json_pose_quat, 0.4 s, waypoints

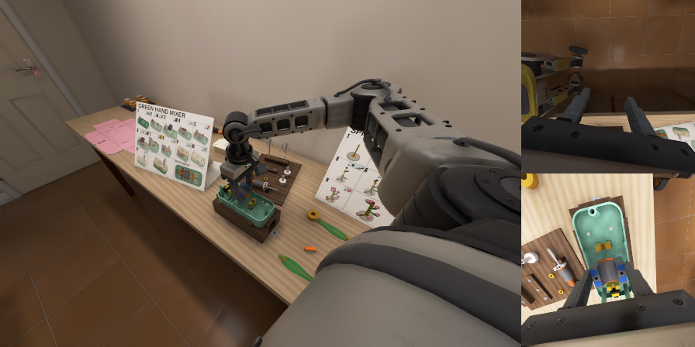R 427 -249 145, 0 0 -100, -26 97 0, 55. L 330 200 344, 0 0 -100, 100 0 0, 60. Base. Head -40 42. Camera 104 -53 547, 57 -47 -67, -64 -77 0
{"right": {"position": [0.427, -0.249, 0.145], "rotation": [0.000, -0.132, 0.991, 0.002], "gripper": 0.055}, "left": {"position": [0.330, 0.200, 0.344], "rotation": [0.000, -0.707, -0.707, 0.000], "gripper": 0.060}, "base": [0.000, 0.000, 0.000], "head": [-0.691, 0.734]}

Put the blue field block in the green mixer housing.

{"right": {"position": [0.427, -0.248, 0.116], "rotation": [0.001, -0.132, 0.991, 0.001], "gripper": 0.045}, "head": [-0.689, 0.734]}
